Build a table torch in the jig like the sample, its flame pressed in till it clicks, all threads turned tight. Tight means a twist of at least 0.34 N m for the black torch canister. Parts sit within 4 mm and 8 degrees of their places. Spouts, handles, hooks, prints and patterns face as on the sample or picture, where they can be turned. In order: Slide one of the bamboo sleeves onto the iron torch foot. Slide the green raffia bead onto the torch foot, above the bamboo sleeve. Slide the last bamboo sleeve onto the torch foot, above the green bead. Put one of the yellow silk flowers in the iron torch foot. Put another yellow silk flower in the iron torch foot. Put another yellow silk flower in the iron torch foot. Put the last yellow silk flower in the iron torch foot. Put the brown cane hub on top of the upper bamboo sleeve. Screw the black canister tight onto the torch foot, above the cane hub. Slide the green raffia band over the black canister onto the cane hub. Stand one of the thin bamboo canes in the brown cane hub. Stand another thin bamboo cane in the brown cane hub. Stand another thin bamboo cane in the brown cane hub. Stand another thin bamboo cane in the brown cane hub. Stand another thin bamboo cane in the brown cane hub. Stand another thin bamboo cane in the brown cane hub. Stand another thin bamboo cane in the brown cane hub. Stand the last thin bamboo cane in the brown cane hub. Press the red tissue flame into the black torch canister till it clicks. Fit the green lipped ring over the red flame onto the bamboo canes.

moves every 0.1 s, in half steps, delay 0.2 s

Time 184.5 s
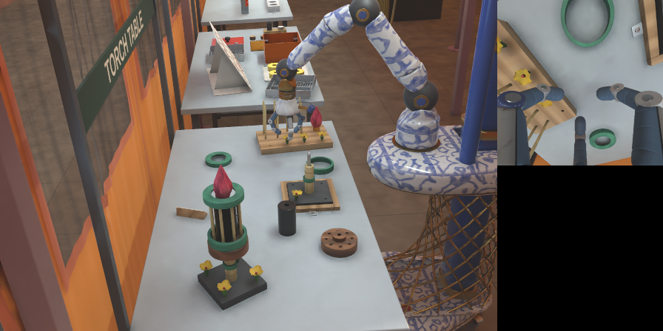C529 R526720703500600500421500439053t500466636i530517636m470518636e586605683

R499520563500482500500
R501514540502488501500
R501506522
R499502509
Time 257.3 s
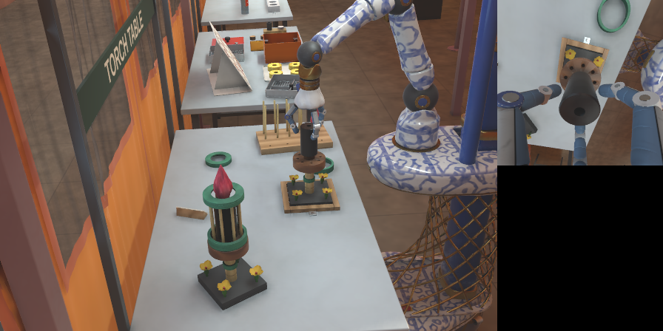C529 R539685635500600500599500483062t500460641i534520641m466519641e608593669

R500498500500466500500
hold
hold
hold
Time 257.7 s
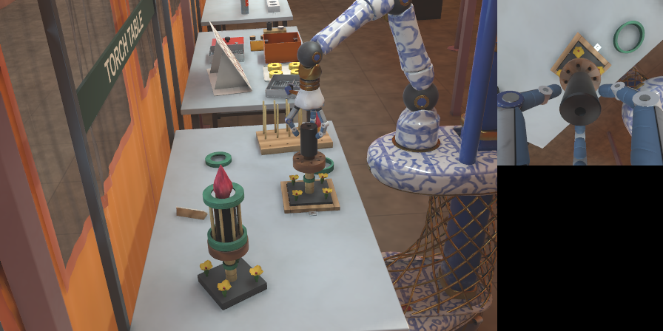C529 R539685635500600500598500521062t500460641i534520641m466519641e607593670

R502500501500504500500t500504496i496498494m504498494
R500500500500506500500t500505494
R500500500500508500500i496498494m504498494
R500500500500510500500t500502497i496498496m504498496
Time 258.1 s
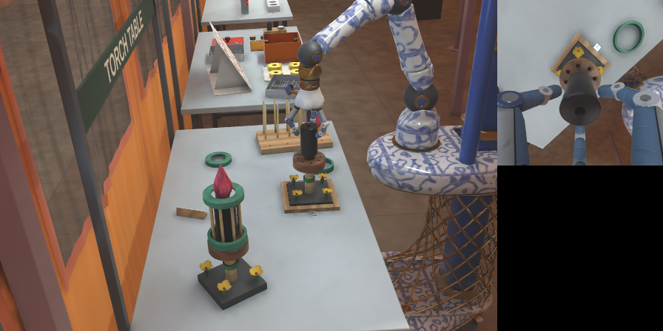C529 R539685635500600500598500520057t500463639i531518638m469518638e607593670

R500500500500510500500i500500501m504498497
R500498500500508500500t500502498m499500500
R500498500500508500500t500503497
R500498500500512500500t500503500i498499499m501499499
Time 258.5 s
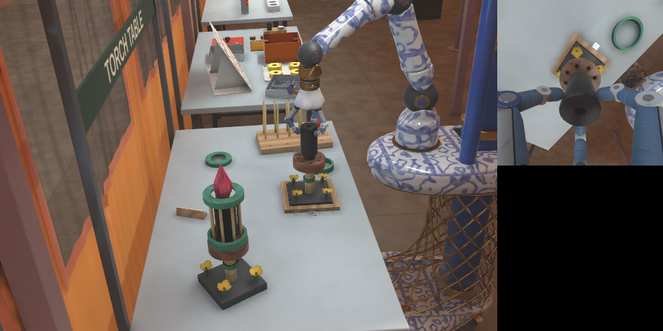C529 R539685635500600500599500514052t500465635i530517636m472517634e607593669

R500500500499528502500t500502502i494497497m505497498
R500500500499548502500t500504501i490495496m509495496
R502498501497576501500t500505500i490494496m509494496
R500498500497600501500i491495496
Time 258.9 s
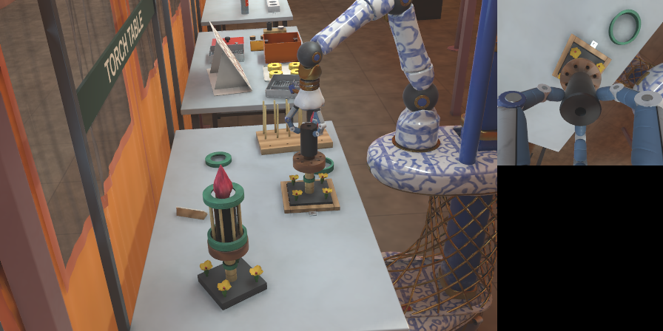C529 R539685635500600500600500498050t500467635i529517636m472517634e607593669

R500500500500610500500t500506498
R500500500500612500500i492496497
R502498501497612501500
R502498501497614501500
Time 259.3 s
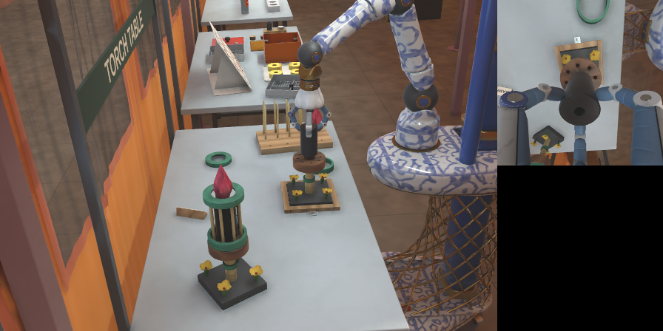C529 R539685635500600501575500434049t500467636i529516635m473516633e608593668

R502498501497614501500
R502498501499612502500
R503498499499612502500
R503498499497612501500
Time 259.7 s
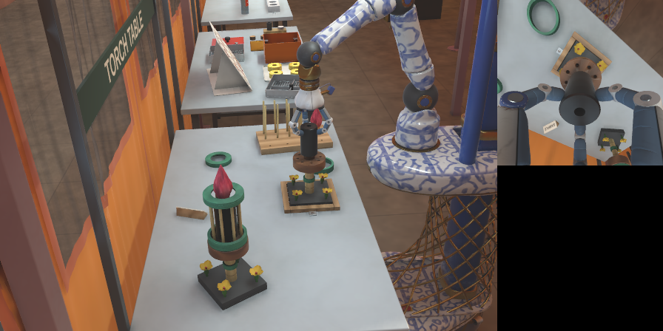C529 R539685635500600500502500400049t500467636i528516635m472516634e609593667

R503498499497612501500
R503498499499614502500
R503498499499614502500
R501498498499614502500
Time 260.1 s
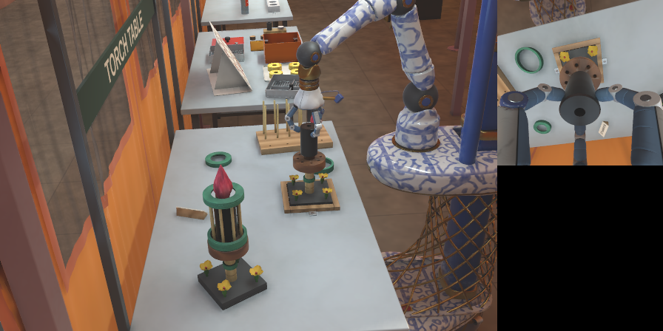C529 R539685635500600500429500430049t500467636i528516635m472516634e609592665

R501498498499612502500
R501498498499612502500
R501498498498612503500
R501498498499612502500
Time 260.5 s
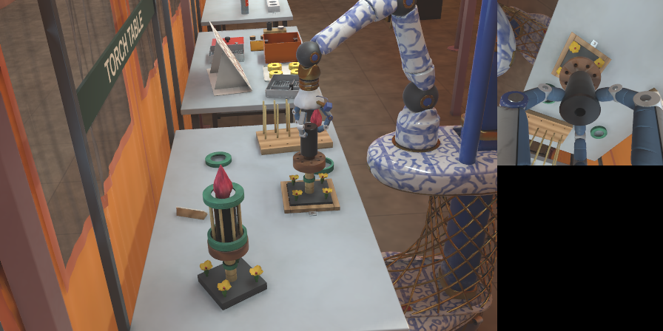C529 R539685635501600500400501505049t500468636i528517635m472516634e609592664

R501498498499612502500
R501498498499614502500
R501498498501614503500
R501498498501614503500
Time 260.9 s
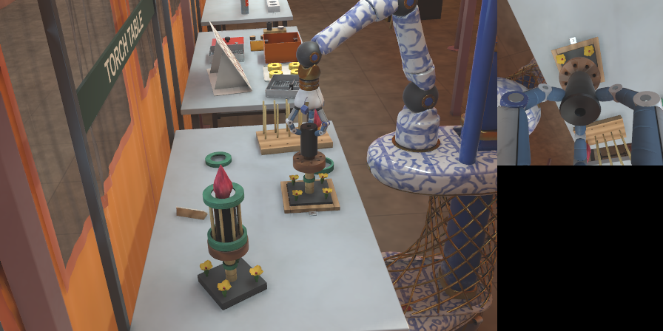C529 R539685635501600500435501576049t500468636i528517636m472516634e610592663

R501498498499612502500i493494497m508493496
R501498498499612502500
R501498498499612502500
R499498497499610502500
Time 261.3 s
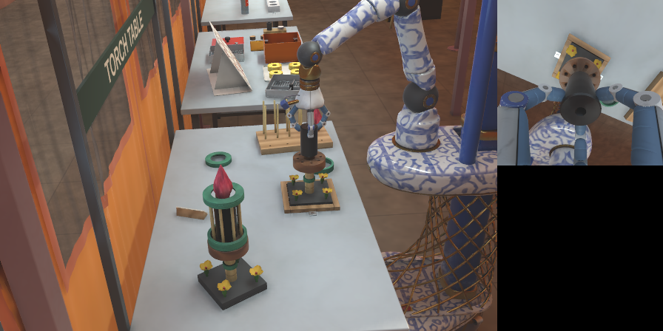C529 R539685635500600500511500599049t500468636i529516636m473516634e611592662

R498498499500592500500
R498498499500566500500
R500498500500536500500
hold
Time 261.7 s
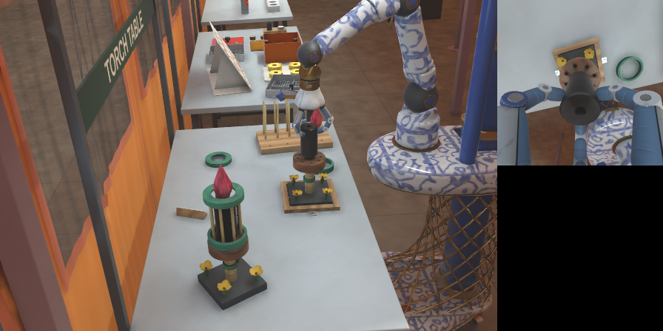C529 R539685635500600500573500568049t500468636i529516636m473516634e611592661

hold
Rt500506497i492496497m506493496
hold
hold
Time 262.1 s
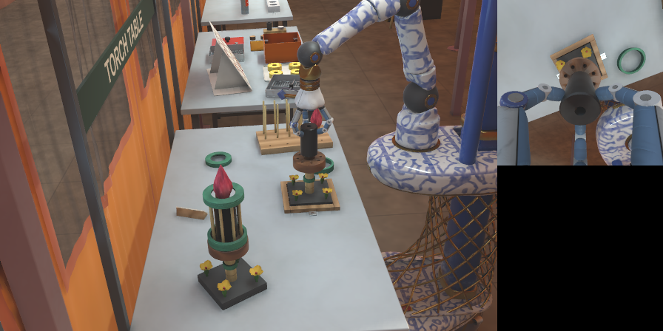C529 R539685635500600500580500560049t500467636i529516636m473516634e611592661

R498496499
R499496497
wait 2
R501496498500498500500t500504498i496498498m504497498
R500496500500492500500t500501500i499500500m501500500
R500496500500474500500t500499501i501500501m499500501
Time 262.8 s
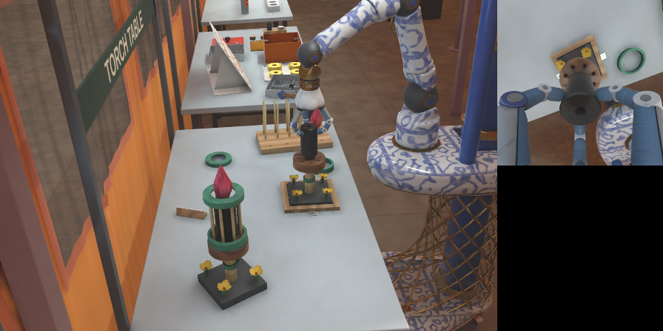C529 R539685635500600500580500561049t500467635i529516636m473516634e611592661

R501496498500452500500i501500502m499501502
R501498498500426500500t500498503i502500503m498501503
R500500500501406498500t500496504i502500504m498501504
R499500502503396499500t500497504i503501505m497501504
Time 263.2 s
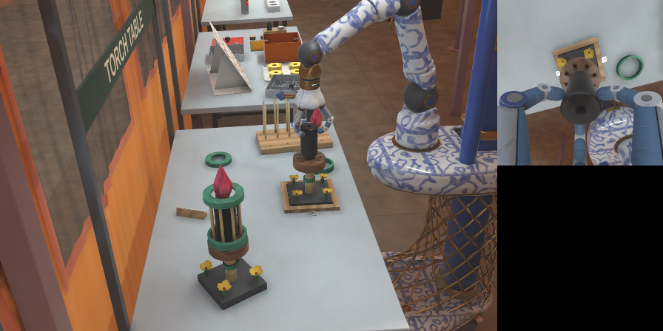C529 R539685635500600500567500574052t500466636i530518638m471517635e611592661

R499500502503394499500t500497503i502501503m497501504
R502500501501394498500i501500500m498501503
R500500500501394498500t500498501i500500499
R500500500501392498500t500499500m499501500
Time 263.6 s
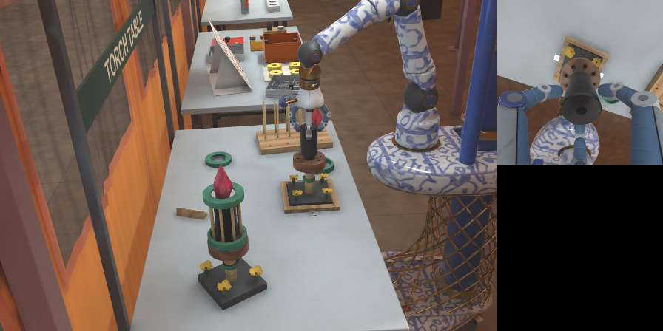C529 R539685635500600500501500600060t500463641i534519643m468518640e611592662

R500500500501392498500m499501500
R500500500501394498500
R500500500501394498500
R500498500501392498500
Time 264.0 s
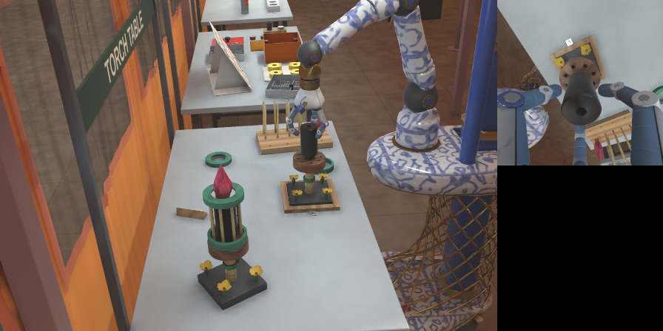C529 R539685635500600500431500572062t500461642i534519642m466519641e610592663

R499498502500394500500
R500500500500394500500
R500500500501394498500
R500500500501394498500
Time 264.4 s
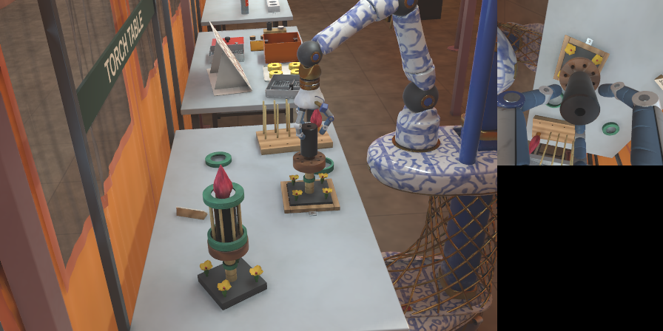C529 R539685635500600500400500503062t500461642i534519642m466520642e610592664

R500500500501394498500
R502500501503392499500
R500500500503392499500
R500500500501394498500
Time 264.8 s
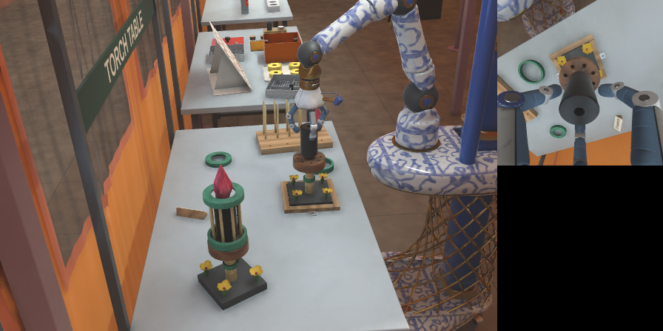C529 R539685635500600500426500432062t500461642i534519642m466520642e610592665

R500498500501394498500
R500498500501394498500
R500500500501392498500
R499502502501394498500
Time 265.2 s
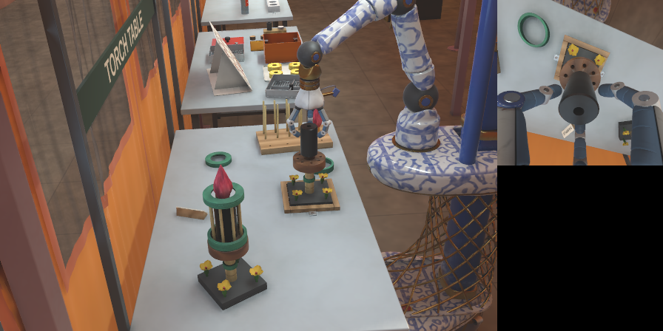C529 R539685635500600500494500400062t500461642i534519642m466520642e609592666

R500500500500394500500
R500500500500394500500
R502500501503394499500
R500500500503392499500
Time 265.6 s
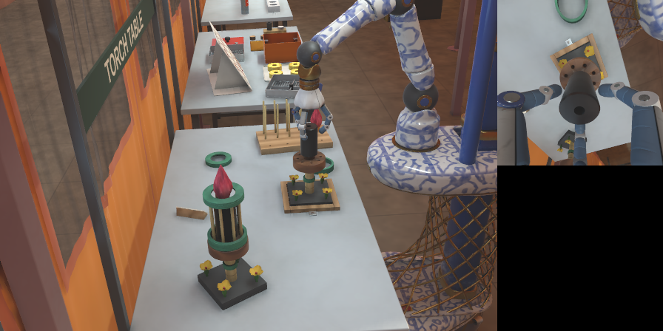C529 R539685635500600500566500425062t500461642i534519642m466520642e608593667

R500498500501396498500
R500498500500416500500e494500513
R500500500500438500500
R500500500500466500500
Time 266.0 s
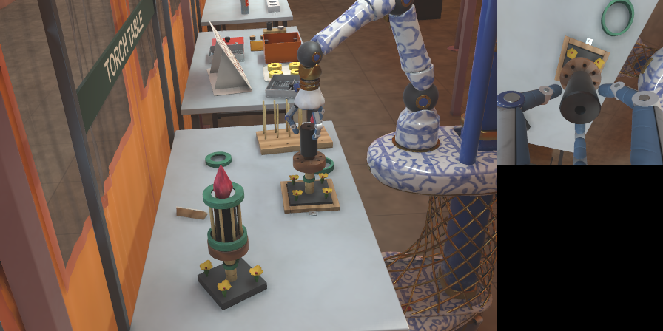C529 R539685635500600500600500492062t500461642i534519642m466520642e608593668

R500500500
hold
hold
hold
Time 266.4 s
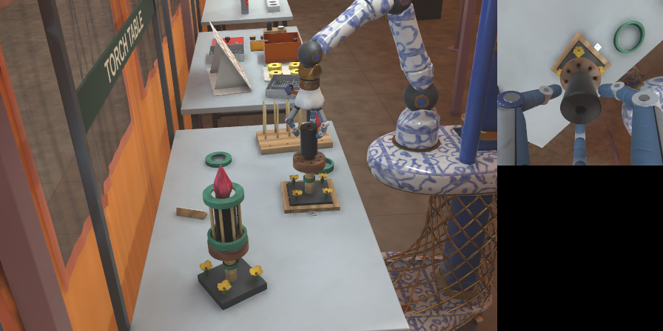C529 R539685635500600500598500522062t500461642i534519642m466520642e607593670

R500500500500504500500t500501498i498499497m502499497
R500500500500506500500t500505493i496498494m504498494
R500500500500508500500m504498494
R500498500500508500500t500503496i496498494m504498494
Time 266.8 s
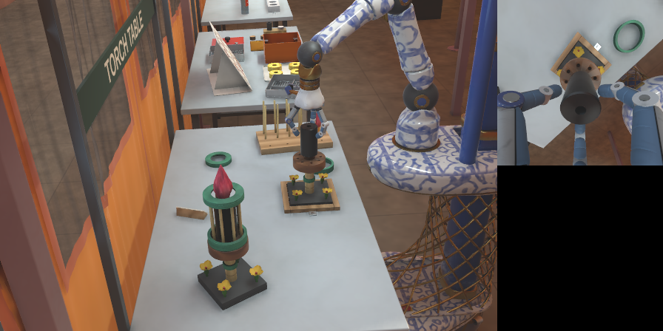C529 R539685635500600500598500520059t500462641i533519640m467519640e607593670

R500498500500508500500i500501500m504498496
R500500500500508500500t500501499i501501501m504497498
R500500500500508500500t500502498m500499500
R500498500500512500500i499499500
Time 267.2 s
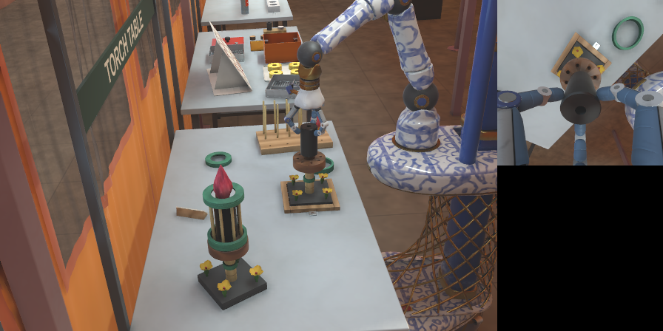C529 R539685635500600500599500514052t500466635i531518636m472516633e607593670

R499498502500528500500t500501502i495497498m503498498
R501500503500548500500t500504502i491495497m507496497
R502500501499574502500t500506500i489494495m509495495
R500498500499596502500i491496497m509495496
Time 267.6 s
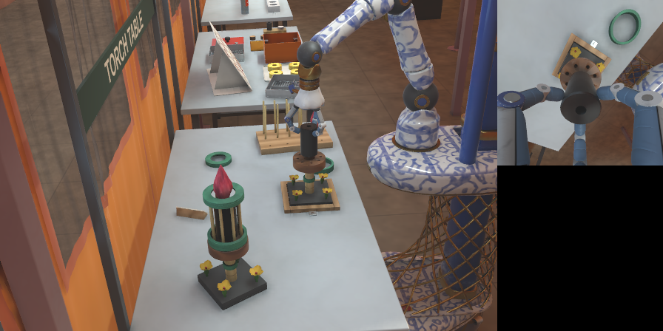C529 R539685635500600500600500499051t500466635i530517636m472516633e607593669

R500498500499606502500
R500498500499608502500i491497497
R502498501497608501500
R503498499497608501500t500506498m508495496
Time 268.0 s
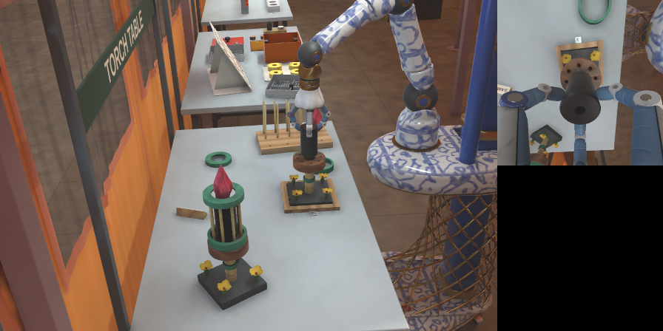C529 R539685635500600500577501436049t500467636i529516636m473516633e608592668

R503498499497608501500
R501498498499608502500
R501498498499608502500
R503498499497606501500
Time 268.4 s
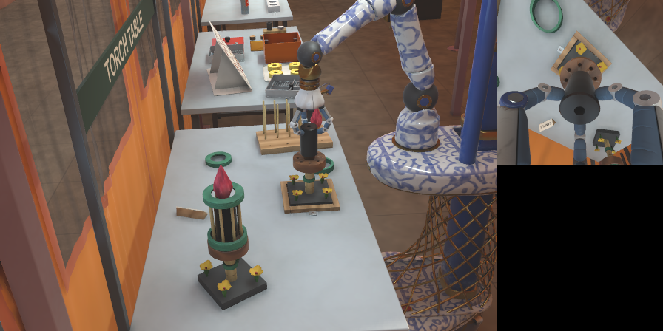C529 R539685635500600500509500400049t500467636i529515636m473516633e609592667

R503498499497588501500i491499497m508494496
R501498498499564502500
R501498498500534500500
R501498498500514500500i490502498m507491496
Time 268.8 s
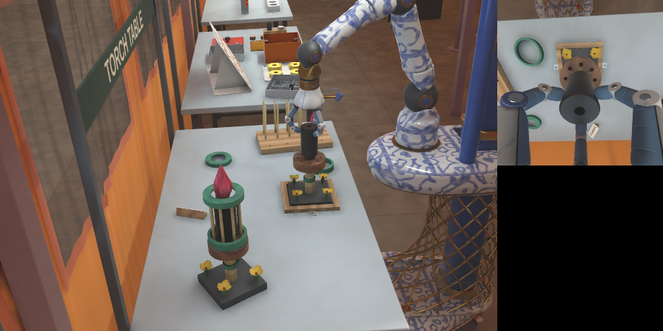C529 R539685635500600500444500417049t500467636i530514636m474517633e609592666

hold
hold
R502500497499514502500t500509496i489498496m508488494
R502502497499526502500t500517492i480492490m517483488
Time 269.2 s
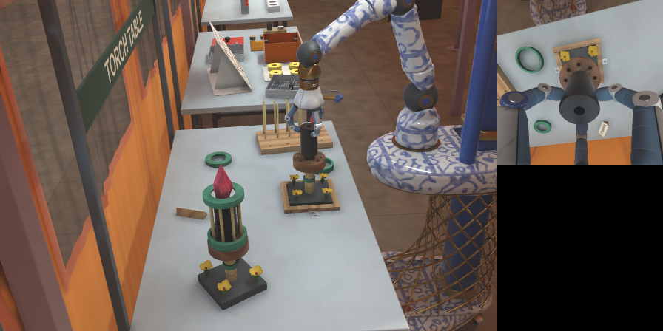C529 R539685635500600500436500423048t500467636i528516636m474518633e609592665

R504502498500530500500t500524487i472487483m524479480
R502502497500530500500
R502502497500520500500
hold
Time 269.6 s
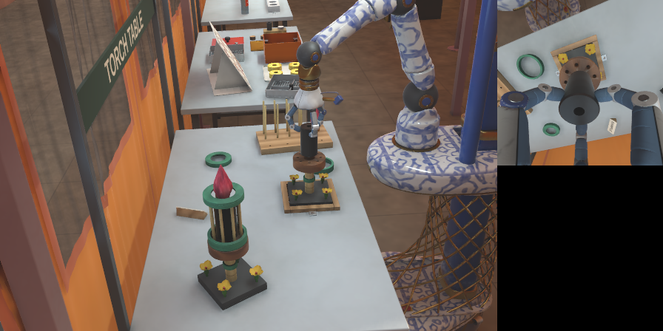C529 R539685635500600500425500434046t500468636i526515635m474517633e609592665

Ri474488484m523478480
hold
R504502498500504500500
R504502498500512500500
R504502498500520500500i474489486
R504502498500526500500
